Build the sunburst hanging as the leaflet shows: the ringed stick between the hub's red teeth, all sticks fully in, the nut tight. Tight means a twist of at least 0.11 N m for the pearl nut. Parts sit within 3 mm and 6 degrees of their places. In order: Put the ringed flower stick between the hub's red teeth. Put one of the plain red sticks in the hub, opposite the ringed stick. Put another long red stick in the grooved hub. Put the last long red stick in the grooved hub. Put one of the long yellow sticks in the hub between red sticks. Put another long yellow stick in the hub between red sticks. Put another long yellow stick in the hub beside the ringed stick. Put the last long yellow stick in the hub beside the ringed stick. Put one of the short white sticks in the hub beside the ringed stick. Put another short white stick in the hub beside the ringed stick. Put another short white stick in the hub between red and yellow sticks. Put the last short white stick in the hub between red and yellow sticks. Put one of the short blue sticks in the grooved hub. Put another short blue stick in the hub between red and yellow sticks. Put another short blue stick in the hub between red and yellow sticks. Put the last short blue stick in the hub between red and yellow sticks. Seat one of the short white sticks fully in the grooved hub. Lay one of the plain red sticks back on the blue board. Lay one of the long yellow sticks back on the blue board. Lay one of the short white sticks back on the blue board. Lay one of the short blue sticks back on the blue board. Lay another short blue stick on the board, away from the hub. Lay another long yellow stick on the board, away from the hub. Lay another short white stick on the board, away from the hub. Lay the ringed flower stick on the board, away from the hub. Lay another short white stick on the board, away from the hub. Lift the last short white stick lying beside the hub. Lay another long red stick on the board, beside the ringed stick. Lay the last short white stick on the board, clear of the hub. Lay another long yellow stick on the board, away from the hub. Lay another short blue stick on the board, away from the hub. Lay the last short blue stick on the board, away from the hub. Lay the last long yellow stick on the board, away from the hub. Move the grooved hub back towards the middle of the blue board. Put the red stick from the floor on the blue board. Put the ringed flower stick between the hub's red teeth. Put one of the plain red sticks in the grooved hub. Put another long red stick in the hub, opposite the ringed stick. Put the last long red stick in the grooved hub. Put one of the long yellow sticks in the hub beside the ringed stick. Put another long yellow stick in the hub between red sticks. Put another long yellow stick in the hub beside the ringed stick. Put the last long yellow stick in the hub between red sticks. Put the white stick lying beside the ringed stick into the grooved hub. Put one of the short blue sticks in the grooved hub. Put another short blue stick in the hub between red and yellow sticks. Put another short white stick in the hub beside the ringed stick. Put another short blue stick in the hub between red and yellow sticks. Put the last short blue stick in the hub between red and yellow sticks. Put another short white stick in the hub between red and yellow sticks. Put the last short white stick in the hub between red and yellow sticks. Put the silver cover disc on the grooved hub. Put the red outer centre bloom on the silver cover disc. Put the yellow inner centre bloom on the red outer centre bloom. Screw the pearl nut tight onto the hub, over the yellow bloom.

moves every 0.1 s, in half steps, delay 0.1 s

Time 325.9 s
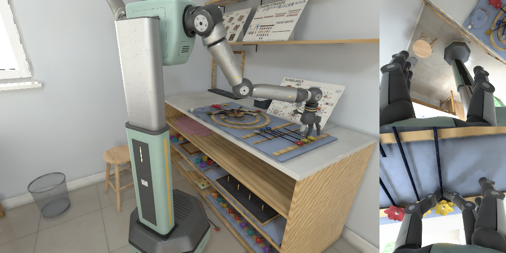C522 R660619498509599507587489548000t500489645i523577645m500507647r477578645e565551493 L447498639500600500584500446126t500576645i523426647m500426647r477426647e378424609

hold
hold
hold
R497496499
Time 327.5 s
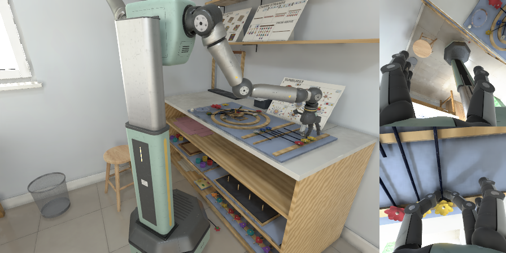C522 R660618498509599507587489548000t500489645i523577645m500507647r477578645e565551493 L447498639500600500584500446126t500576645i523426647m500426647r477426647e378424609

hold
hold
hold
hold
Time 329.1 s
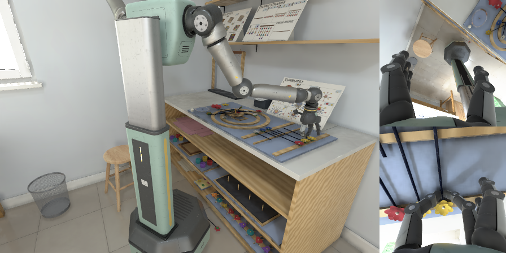C522 R660618498509599507587489548000t500489645i523577645m500507647r477578645e565551493 L447498639500600500584500446126t500576645i523426647m500426647r477426647e378424609

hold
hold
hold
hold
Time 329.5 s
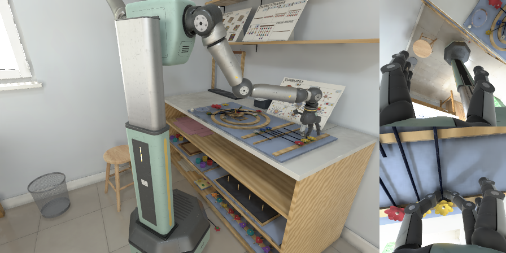C522 R660618498509599507587489548000t500489645i523577645m500507647r477578645e565551493 L447498639500600500584500446126t500576645i523426647m500426647r477426647e378424609

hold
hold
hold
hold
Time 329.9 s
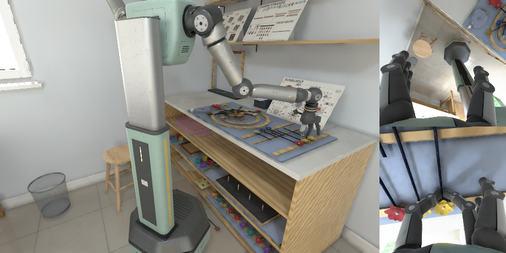C522 R660618498509599507587489548000t500489645i523577645m500507647r477578645e565551493 L447498639500600500584500446126t500576645i523426647m500426647r477426647e378424609

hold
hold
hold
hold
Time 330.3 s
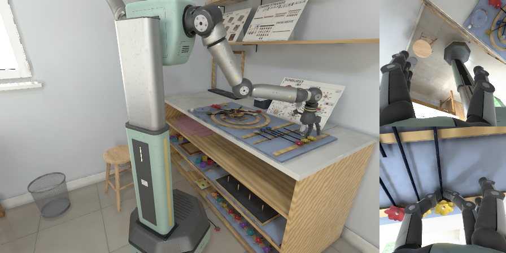C522 R660618498509599507587489548000t500489645i523577645m500507647r477578645e565551493 L447498639500600500584500446126t500576645i523426647m500426647r477426647e378424609

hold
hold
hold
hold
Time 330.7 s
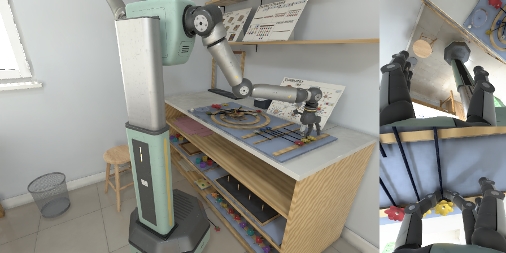C522 R660618498509599507587489548000t500489645i523577645m500507647r477578645e565551493 L447498639500600500584500446126t500576645i523426647m500426647r477426647e378424609

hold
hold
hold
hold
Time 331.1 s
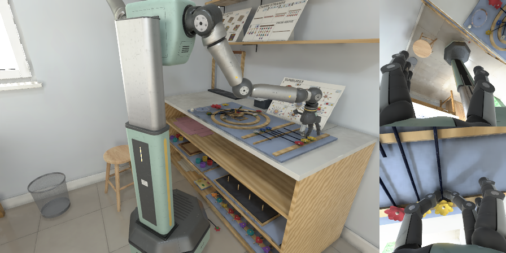C522 R660618498509599507587489548000t500489645i523577645m500507647r477578645e565551493 L447498639500600500584500446126t500576645i523426647m500426647r477426647e378424609

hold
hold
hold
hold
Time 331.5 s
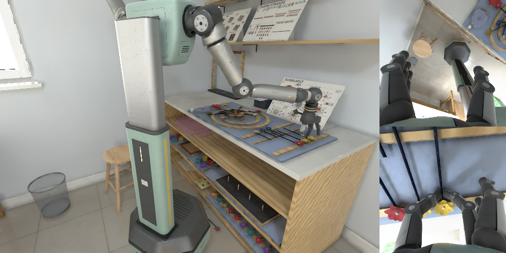C522 R660618498509599507587489548000t500489645i523577645m500507647r477578645e565551493 L447498639500600500584500446126t500576645i523426647m500426647r477426647e378424609

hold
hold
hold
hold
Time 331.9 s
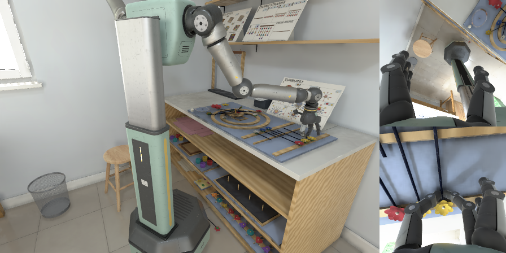C522 R660618498509599507587489548000t500489645i523577645m500507647r477578645e565551493 L447498639500600500584500446126t500576645i523426647m500426647r477426647e378424609

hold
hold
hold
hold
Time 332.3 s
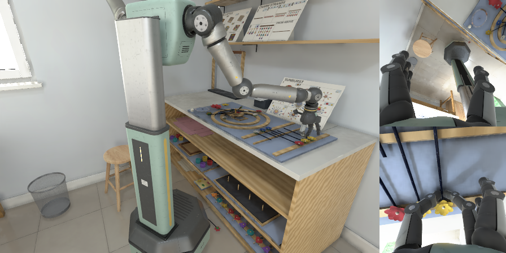C522 R660618498509599507587489548000t500489645i523577645m500507647r477578645e565551493 L447498639500600500584500446126t500576645i523426647m500426647r477426647e378424609

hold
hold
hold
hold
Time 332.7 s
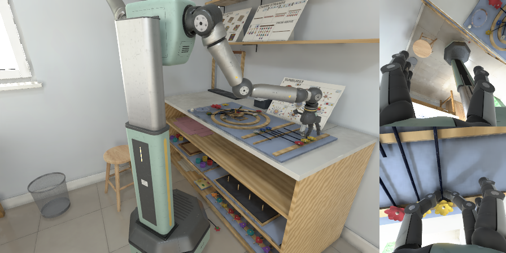C522 R660618498509599507587489548000t500489645i523577645m500507647r477578645e565551493 L447498639500600500584500446126t500576645i523426647m500426647r477426647e378424609

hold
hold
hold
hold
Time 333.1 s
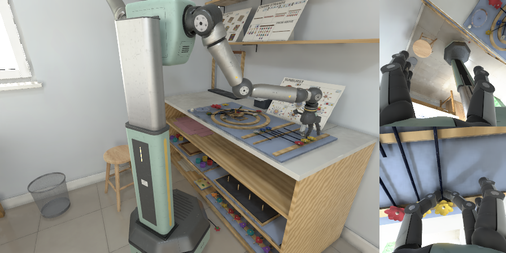C522 R660618498509599507587489548000t500489645i523577645m500507647r477578645e565551493 L447498639500600500584500446126t500576645i523426647m500426647r477426647e378424609

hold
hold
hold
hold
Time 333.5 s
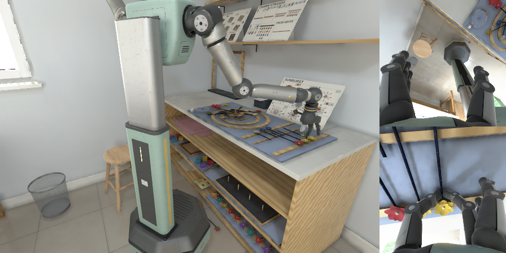C522 R660618498509599507587489548000t500489645i523577645m500507647r477578645e565551493 L447498639500600500584500446126t500576645i523426647m500426647r477426647e378424609

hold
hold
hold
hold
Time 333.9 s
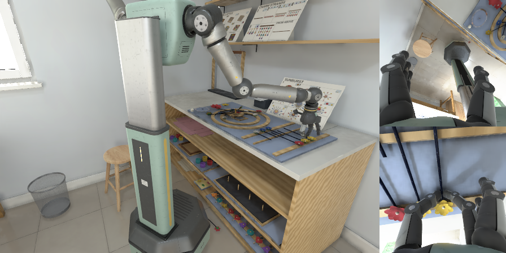C522 R660618498509599507587489548000t500489645i523577645m500507647r477578645e565551493 L447498639500600500584500446126t500576645i523426647m500426647r477426647e378424609

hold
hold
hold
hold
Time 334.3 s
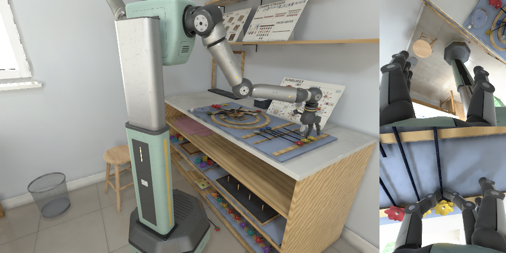C522 R660618498509599507587489548000t500489645i523577645m500507647r477578645e565551493 L447498639500600500584500446126t500576645i523426647m500426647r477426647e378424609

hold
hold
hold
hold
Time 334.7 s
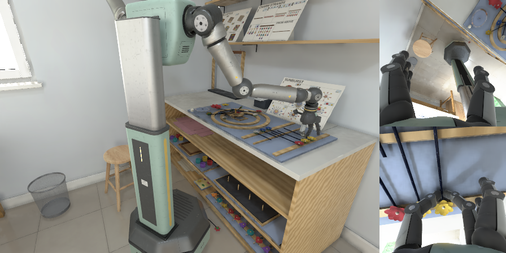C522 R660618498509599507587489548000t500489645i523577645m500507647r477578645e565551493 L447498639500600500584500446126t500576645i523426647m500426647r477426647e378424609

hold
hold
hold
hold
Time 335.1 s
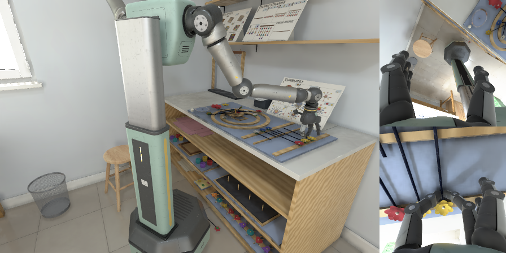C522 R660618498509599507587489548000t500489645i523577645m500507647r477578645e565551493 L447498639500600500584500446126t500576645i523426647m500426647r477426647e378424609

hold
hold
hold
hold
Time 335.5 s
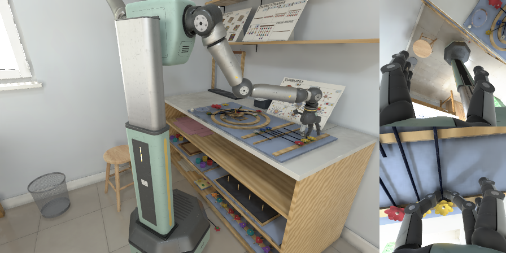C522 R660618498509599507587489548000t500489645i523577645m500507647r477578645e565551493 L447498639500600500584500446126t500576645i523426647m500426647r477426647e378424609

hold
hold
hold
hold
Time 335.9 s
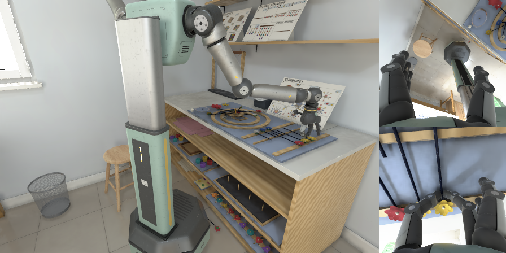C522 R660618498509599507587489548000t500489645i523577645m500507647r477578645e565551493 L447498639500600500584500446126t500576645i523426647m500426647r477426647e378424609

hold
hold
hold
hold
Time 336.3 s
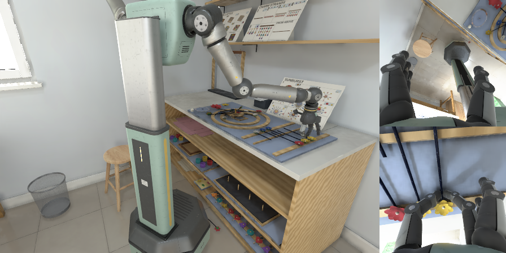C522 R660618498509599507587489548000t500489645i523577645m500507647r477578645e565551493 L447498639500600500584500446126t500576645i523426647m500426647r477426647e378424609

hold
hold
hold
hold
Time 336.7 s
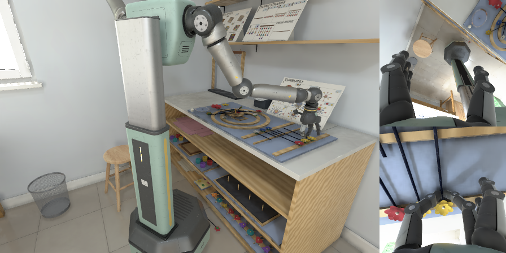C522 R660618498509599507587489548000t500489645i523577645m500507647r477578645e565551493 L447498639500600500584500446126t500576645i523426647m500426647r477426647e378424609

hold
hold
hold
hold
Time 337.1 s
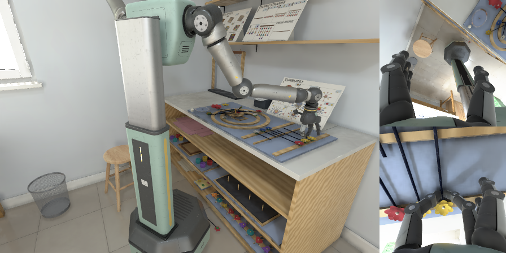C522 R660618498509599507587489548000t500489645i523577645m500507647r477578645e565551493 L447498639500600500584500446126t500576645i523426647m500426647r477426647e378424609

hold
Rt500504498m500494497
Rt500501500m500499500
Rt500499500m500501500
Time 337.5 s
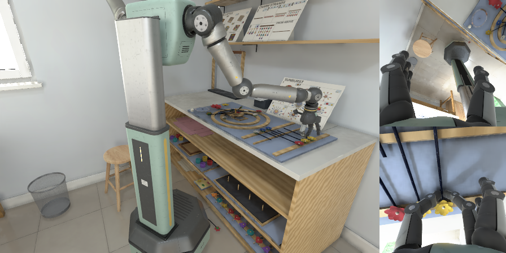C522 R660618498509599507587489548001t500489645i523577645m500507647r477578645e565551493 L447498639500600500584500446126t500576645i523426647m500426647r477426647e378424609

hold
Rt500499500m500501500
Rt500498500
Rt500495500m500504500
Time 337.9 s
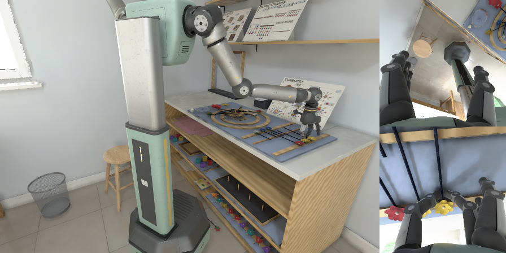C522 R660618498509599507587489548004t500487645i523577645m500509647r477578645e565551493 L447498639500600500584500446126t500576645i523426647m500426647r477426647e378424609

Rt500492500i500511494m500509499r500511494
Rt500490500i500515491m500511499r500514492
Rt500488500i500516491m500513500r500514492
Rt500488500i500515490m500512500r500512492
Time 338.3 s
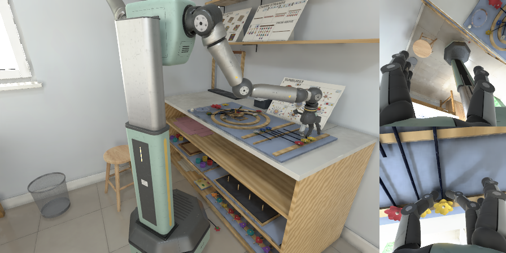C522 R660618498509599507587489548020t500480645i523588640m500517646r477588640e565551493 L447498639500600500584500446126t500576645i523426647m500426647r477426647e378424609

Rt500487500i500511492m500512500r500510493
Rm500509500r500509494
Ri500504496m500506500r500506495
Ri500503497r500504497
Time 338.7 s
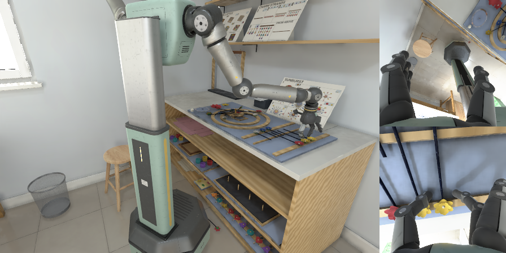C522 R660618498509599507587489548045t500467645i523600632m500530647r477600632e565551493 L447498639500600500584500446126t500576645i523426647m500426647r477426647e378424609

Rt500499500i500503497
R497494499t500501500
R497484499
R498474501
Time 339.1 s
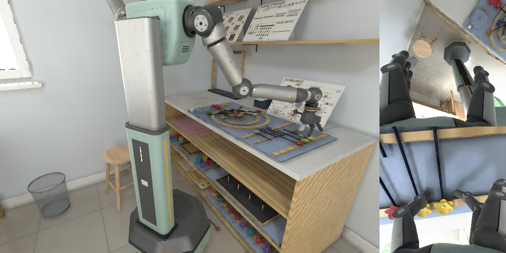C522 R660618498509599507587489548048t500466645i523600632m500532647r477603629e564552493 L447498639500600500584500446126t500576645i523426647m500426647r477426647e378424609

R498464505i500504496
R492460515500502500500
R484464531501504502500
R477472548501506502500
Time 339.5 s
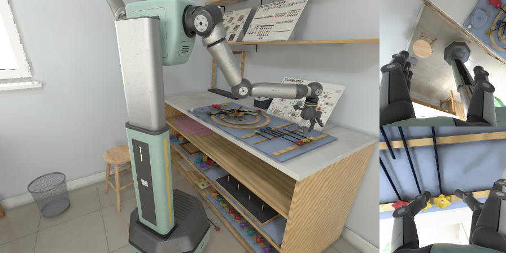C522 R659610501509599507588489547047t500466645i523600632m500532647r477603629e563552495 L447498639500600501584500446126t500576645i523426647m500426647r477426647e378424609

R471482566498508501500
R461492583498510501500
R454496595498512501500
R451498606499512503500
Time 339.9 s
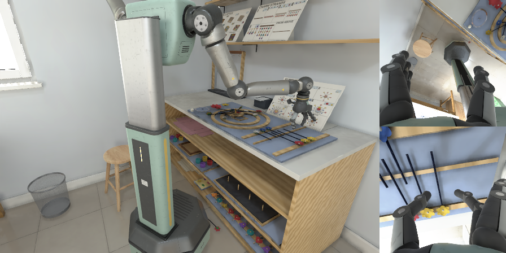C522 R652607517509599506591490541047t500466645i523600632m500532647r477603629e556555500 L447498639500600500584500446126t500576645i523426647m500426647r477426647e378424609

R452500608499512503500
R453498610498514501500
R452498608500514500500
R452498608501512502500
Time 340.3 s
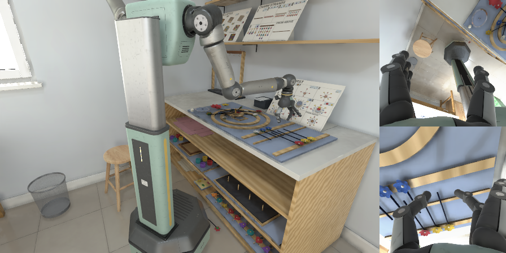C522 R642607541508600503594491532047t500466645i523600632m500532647r477603629e553556505 L447498639500600500584500446126t500576645i523426647m500426647r477426647e378424609

R452498608499512503500
R452498608499512503500
R452500608501512502500
R453500605501512502500
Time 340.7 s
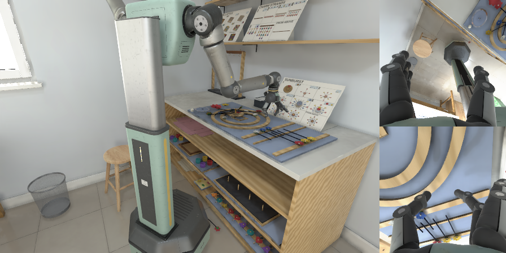C522 R631607565507600502597493523047t500466645i523600632m500532647r477603629e553554513 L447498639500600500584500446126t500576645i523426647m500426647r477426647e378424609

R455504597499512503500
R461506583501510502500
R472510564500508500500
R478510545500506500500
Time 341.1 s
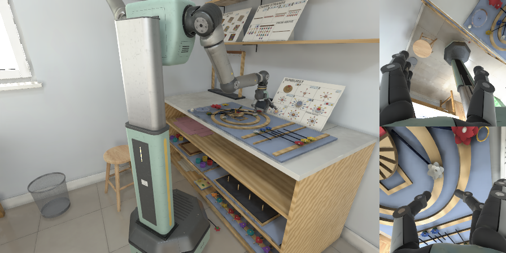C522 R622609585505600501599494514047t500466645i523600632m500532647r477603629e554550523 L447498639500600500584500446126t500576645i523426647m500426647r477426647e378424609

R487508527
R492506511
hold
hold
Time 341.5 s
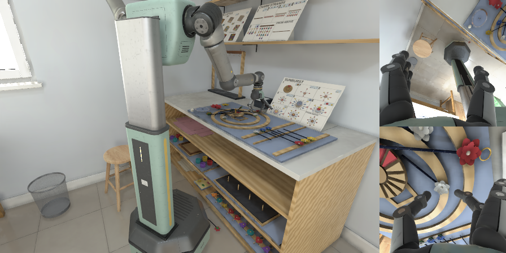C522 R619611591505600500599495512047t500466645i523600632m500532647r477603629e553549525 L446498639500600500584500446126t500576645i523426647m500426647r477426647e378424609

hold
hold
R500498500
hold
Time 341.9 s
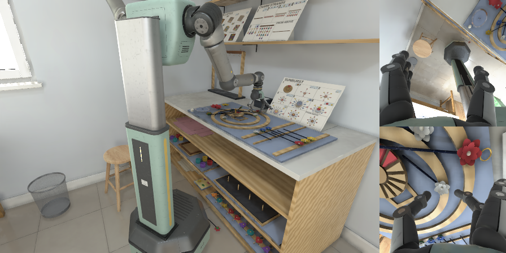C522 R620611591505600500599495512047t500466645i523600632m500532647r477603629e553549526 L447498639500600500584500446126t500576645i523426647m500426647r477426647e378424609

hold
hold
hold
hold
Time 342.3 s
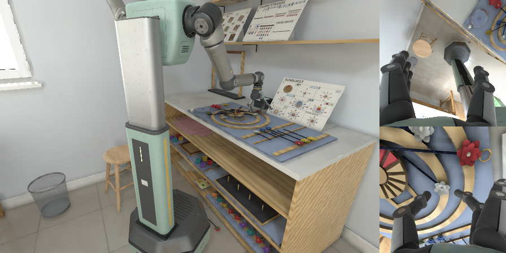C522 R620611591505600500599495512047t500466645i523600632m500532647r477603629e553549526 L447498639500600500584500446126t500576645i523426647m500426647r477426647e378424609

hold
hold
hold
hold
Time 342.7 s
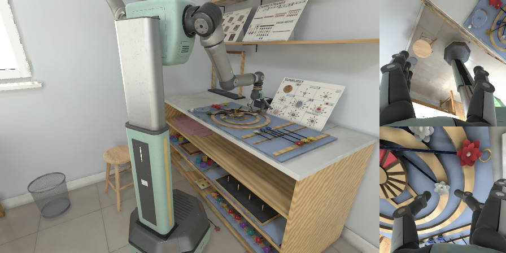C522 R620611591505600500599495512047t500466645i523600632m500532647r477603629e553549526 L447498639500600500584500446126t500576645i523426647m500426647r477426647e378424609

hold
hold
hold
hold
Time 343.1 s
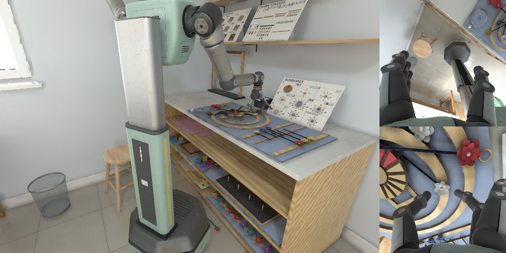C522 R620611591505600500599495512047t500466645i523600632m500532647r477603629e553549526 L447498639500600500584500446126t500576645i523426647m500426647r477426647e378424609

hold
hold
hold
R498508496501502502500
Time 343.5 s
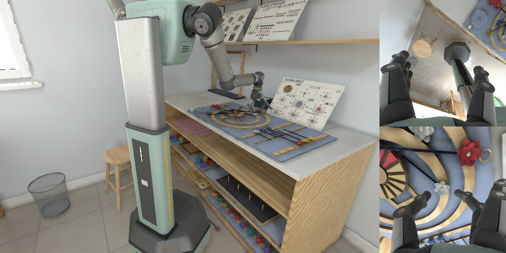C522 R620611591505600500599495512047t500466645i523600632m500532647r477603629e553549526 L447498639500600500584500446126t500576645i523426647m500426647r477426647e378424609

R495516496
R495520498
R496520497
R499514498
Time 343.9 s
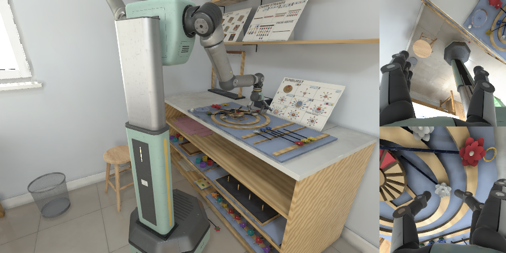C522 R619615591505600501599495511047t500466645i523600632m500532647r477603629e552549526 L447498639500600500584500446126t500576645i523426647m500426647r477426647e378424609

R499508498
hold
hold
R501498497
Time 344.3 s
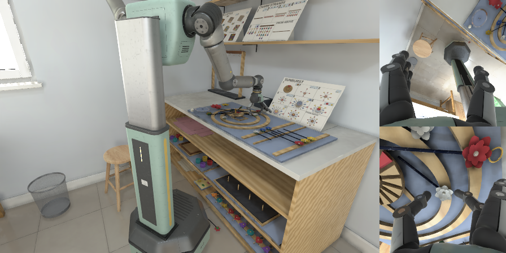C522 R619616591505600501599495512047t500466645i523600632m500532647r477603629e552549526 L447498639500600500584500446126t500576645i523426647m500426647r477426647e378424609

hold
hold
hold
R501498497
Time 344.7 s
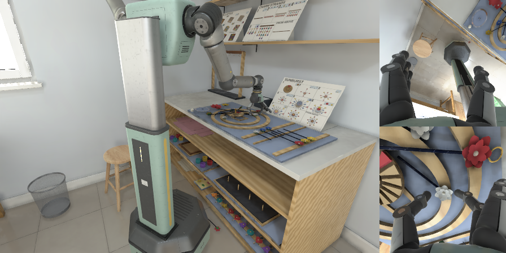C522 R619616591505600501599495511047t500466645i523600632m500532647r477603629e552549526 L447498639500600500584500446126t500576645i523426647m500426647r477426647e378424609

R503498496
hold
hold
hold
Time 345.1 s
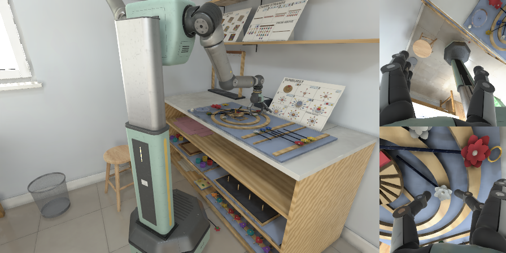C522 R619616591505600501599495512047t500466645i523600632m500532647r477603629e553549527 L447498639500600500584500446126t500576645i523426647m500426647r477426647e378424609

hold
Rt500501500i500503497m500499500
Rt500504500m500496500
Rt500506500m500495500
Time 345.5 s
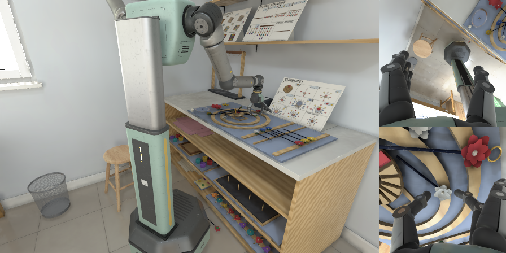C522 R619616591505600501599495511047t500467645i523600632m500531647r477603629e553549527 L447498639500600500584500446126t500576645i523426647m500426647r477426647e378424609

Ri500503497m500495500
Rt500506500m500495500
Rt500506500m500495500
Rt500506500m500495500
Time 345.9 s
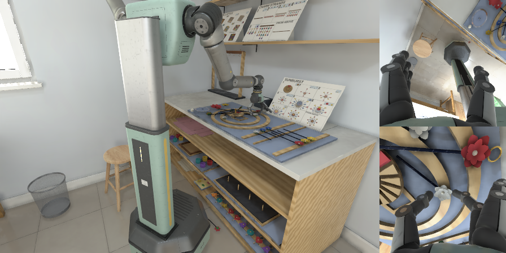C522 R619616591505600501599495511035t500473645i523599632m500526647r477603629e553549527 L447498639500600500584500446126t500576645i523426647m500426647r477426647e378424609

Rt500506500m500495500
Rt500506500m500495500
Rt500503499i500503497m500496499
Rt500504498i500500499m500492497r500497503
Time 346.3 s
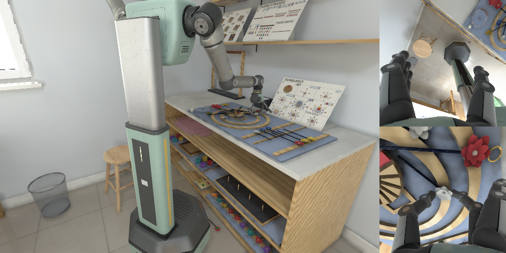C522 R619616591505600501599495511028t500477646i523599633m500523647r477603629e553549527 L446498639500600500584500446126t500576645i523426647m500426647r477426647e378424609

Ri500498501r500494505
Rt500506498i500498502m500491498r500493505
Ri500499501m500493499r500495504
Rt500506499r500494504
